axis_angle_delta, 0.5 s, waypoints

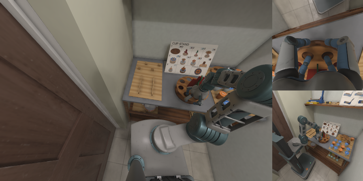R 345 -289 85, 8 -5 -100, 94 33 6, 71, tips 0 -44 156, 43 0 157, 0 47 157, -46 0 157. Base. Camera 10 161 732, 54 -1 -84, -2 -100 0

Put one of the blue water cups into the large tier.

position: 7.3 10.8 7.7; rotation: -0.01 0.01 1.00 19.2; gripper: 7.2; thumb: 0.0 -0.2 0.1; index: 0.2 0.0 0.0; middle: 0.0 -0.1 0.0; ring: 0.0 0.0 0.0
base: 0.0 0.0 0.0
